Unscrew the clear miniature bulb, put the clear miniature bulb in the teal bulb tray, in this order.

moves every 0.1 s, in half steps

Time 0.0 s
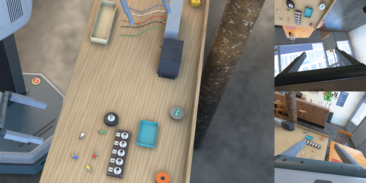C557 R455834428592539500504490401128e330863418 L540800517537538415593494537128e538831634

R499498501 L499498501
R502502504 L494504497503502494500
R506506511500500500497 L491512492508506486490
R516518524501500501500 L482528478519516468500
R529532539503500503496 L476546464533526451491
R542546554504500504500 L466566448548538432500
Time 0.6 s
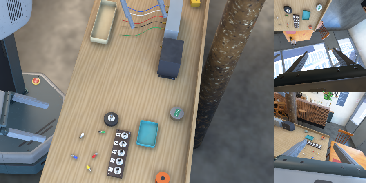C557 R457836430592540500504490401121e332865418 L538804514536540416593479530109e539831631

R551556565504500504497 L459584439560550419490
R557564574504500504500 L454596432569560411500
R561568578504500507497 L450604430573568409491
R563570579504502507500 L450608430577576410500
R563570579504502507497 L449610432580582413490
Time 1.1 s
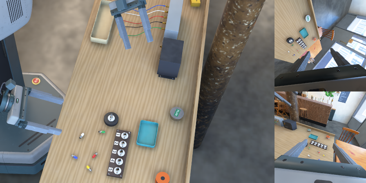C557 R468849444590543501504493400115e347874421 L531822501532557424567430476090e543830614

R563572579 L450612433580590419500
R563574576504500504496 L450612436580596424490
R563576576504500504500 L450614439579602432500
R563578573504500504497 L450616442578608436490
R561580572504500504500 L453618445575612444500
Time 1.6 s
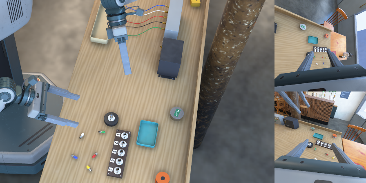C557 R481863458589546501503496400105e362887430 L522844488524579443496443418060e544828593

R563582571504500504497 L455620449574618452490
R561584566504500504500 L456620453571622460500
R561586564504500504497 L458622457569626469492
R559588557 L462620464563626477500
R555586550503500503500e527542556 L465616473559624487495
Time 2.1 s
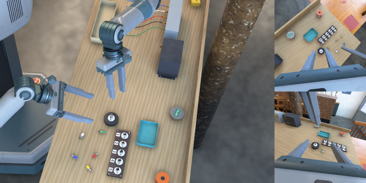C557 R493880470587549503503499400099e372898443 L514868479512595472422491438042e541827571

R548580540 L473606482549614495500
R539572529500500503497 L479592491542600502500
R529560519 L484574496533580503500
R522546512 L490556499524560504500
R512530508 L493536502516540504500
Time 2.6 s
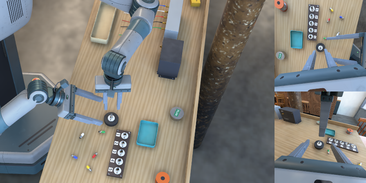C557 R501894476586550503503500400096e374904451 L511886476501600496400501496037e536831559

R507516504 L496520502509524503497
R501508501 L497508503
hold
L499500501
hold
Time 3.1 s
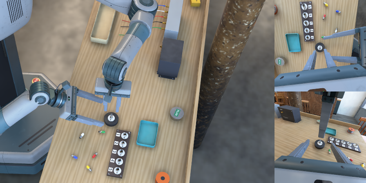C557 R502896476586550503503500400096e374905452 L510889476500600500400500506034e535832557

R499498501
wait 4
R497496503 L497498503
L497496503
hold
hold
hold
R500500500500500500494 L499500501500500500497
R508508500 L499510501500502500500
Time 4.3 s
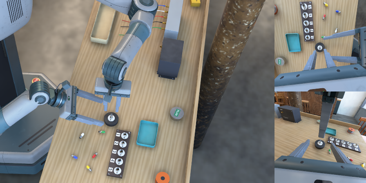C557 R502896476586550503503500400090e374905452 L510889476500600500400500506031e536831557

R521520501500500500486 L500524503500504500492
R534532502 L500540503500508500500
R544542503501500499493 L502550504500510500496
R545546502 L500552503500510500500
R542544502 L501548501500508500500
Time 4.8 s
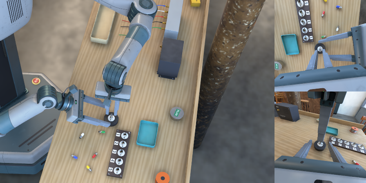C557 R509903476587550503503501400073e376906455 L511897477500600500401500512021e535835558

R531532502 L499536501500506500500
R520520502 L499524501
R510510501 L497512500499504499500
hold
hold
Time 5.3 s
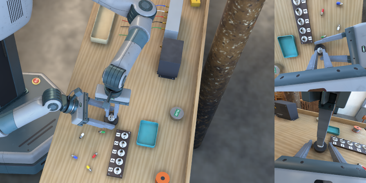C557 R513907477587550503503500400073e378907457 L511901477500600500401500514021e535838558

R499498501500500500460 L499500501500500500479
R499498501500500500460
R499498501500500500460
R499498501500500500490
R499498501500500500490
R499498501500500500490
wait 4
L499506501
L499514501
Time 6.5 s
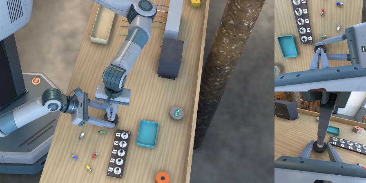C557 R513907477587550503503500400058e378907457 L511901477500600500401500514008e535838558

L499524501501498499500
L499530501501494499500
L499532501500490500500
L499532501500484500500
L499528501501478501500
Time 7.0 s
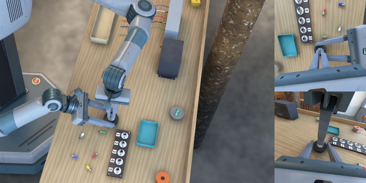C557 R513907477587550503503500400058e379907457 L511902477500600499400500509008e535839558

L497526503501474501500
L497526503501470501500
L497526503500468500500
L497526503500468500500
L497526503501468501500
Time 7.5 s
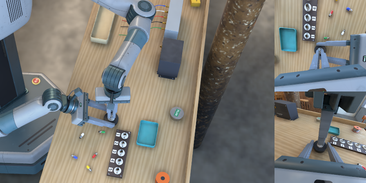C557 R513907477587550503503500400058e379907457 L511902476501600499400500490008e535839558

L497526503501468501500
L497526503501468501500
L497526503501468501500
L497526503501470501500
L497526503501470501500
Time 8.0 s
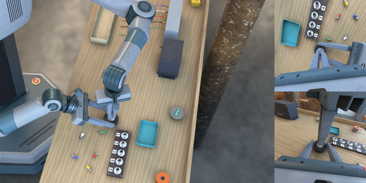C557 R513907477587550503503500400058e379907457 L511902476500600500404500472008e534840558

L497526503500470500500
L497526503500468500500
L497526503501468501500
L497526503501468501500
L497526503501468501500
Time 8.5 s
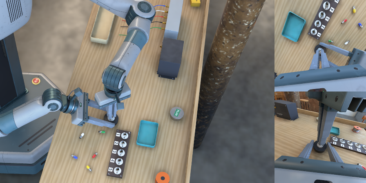C557 R513907477587550503503500400058e379907457 L511902476500600500412500452008e534841558

L497526503501470501500
L497526503501470501500
L497526503501470501500
L497526503500470500500
L497526503500478500500
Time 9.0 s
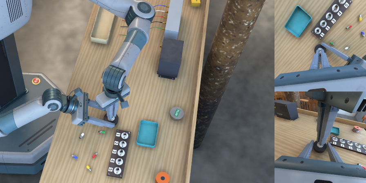C557 R513907477587550503503500400058e379907457 L511902476501600500423500436008e534841558

hold
L497526503501494501500
hold
hold
hold
L497520503501486501500
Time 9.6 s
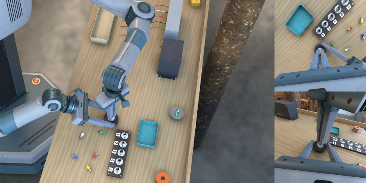C557 R513907477587550503503500400058e379907457 L511902476501600500426500433008e534842558

L497512503501472501500
L497504503501458501500
L497500503500448500500
L497498503500434500500
L497498503500418500500
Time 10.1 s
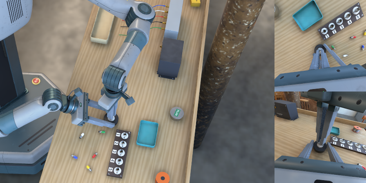C557 R513907477587550503503500400058e378907457 L511902476500600500450500414008e534842558

L497498503500394500500
L497496503500370500500
L497496503500354500500
L497496500499346501500e489532495
L497496500499344501500
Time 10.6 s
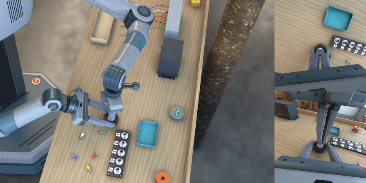C557 R513907477586550503503500400058e379907457 L511902477501600500525500403008e533846558

L497496500499342501500
L497496500500342500500
L497496500500340500500
L499496501500340500500
L499496501499340501500
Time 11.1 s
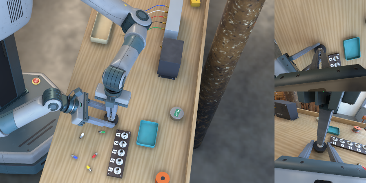C557 R513907476587550503503500400058e379907457 L511902477500600500599500484008e531852557

L499496501500340500500e483538495
L499496501500342500500
L497496500500342500500
L497496500499342499500
L499496501499340499500
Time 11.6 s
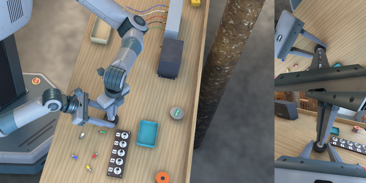C557 R513907476587550503503500400058e379907457 L511901477500600500563500577008e528859556

L499496501501340499500
L499494501500340500500
L499494501500340500500
L499494501500340500500e484520490
L499496501500344500500e494506494
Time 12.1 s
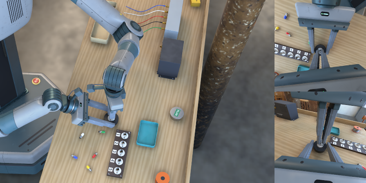C557 R513907477587550503503500400058e378907457 L511901477500600500463500593008e523866555

L499494501501360499500e510480498
L499494501501384499500e520466502
L499494501501422499500
L497494503500456500500e513476501
hold
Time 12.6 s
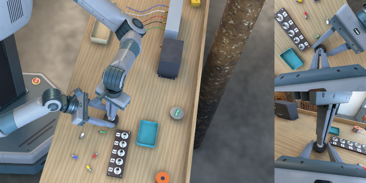C557 R513907477587550503503500400058e378907457 L511901477500600500416500554008e526862555

hold
hold
hold
L499496501500500500510
L499496501500500500508
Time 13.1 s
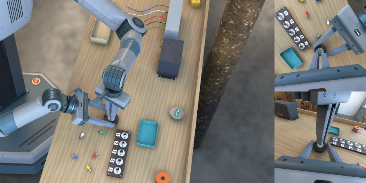C557 R513907477587550503503500400058e378907457 L511901477500600499415500552017e526861556

hold
hold
L497500500500504500500
L497498500500528500500e516466501
L497498500500558500500e533428506
L499496501501594499500e541406512
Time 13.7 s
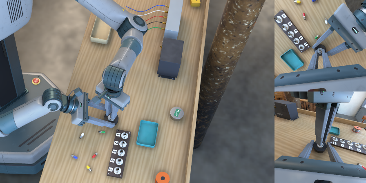C557 R513907477587550503503500400058e378907457 L510901477500600500419500558016e528857556

L500498503500622500500
L500498503500640500500
L500498503501650501500
L499498501500652500500
L499498501500654500500
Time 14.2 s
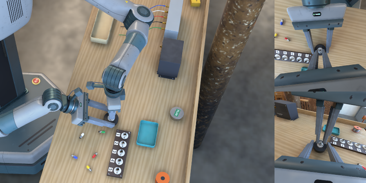C557 R513907477587550503503500400058e378907457 L511901477500600500498500600016e533846557

L499498501500654500500
L497498500500656500500
L497498500500656500500
L499498501500656500500
L499498501499656501500
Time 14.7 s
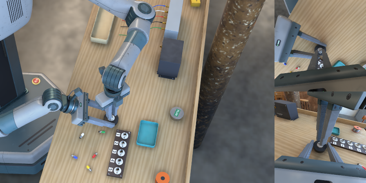C557 R513907477587550503503500400058e378907457 L511901476501600500585500553016e534841558

L497500503500654500500
L499498501500654500500
L499498501500654500500
L499498501500656500500
L499498501500656500500
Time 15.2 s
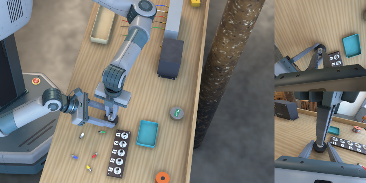C557 R513907477587550503503500400058e378907457 L511901477500600500589500455016e535838558

L499498501500656500500
L499498501500656500500
L497498500500656500500
L497498500500654500500
L497498500500654500500
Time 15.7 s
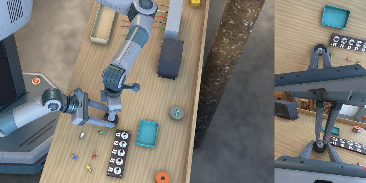C557 R513907477587550503503500400058e378907457 L510901477500600500507500400016e536835558

L499498501500654500500
L499498501500656500500
L499498501500656500500
L499498501500656500500
L499498501501652499500
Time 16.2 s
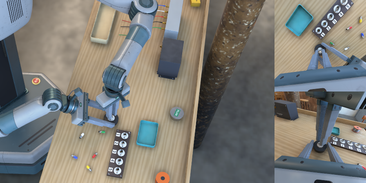C557 R513907477587550503503500400058e378907457 L511901477500600500418500442016e536832558

L499498501500636500500
L497498500499614499500
L497498500499578499500
hold
L499498501
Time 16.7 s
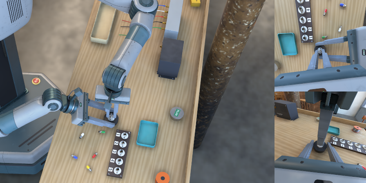C557 R513907477587550503503500400058e378907457 L511901477500600500400500509016e536831558

L499498501500506500484
hold
hold
hold
hold
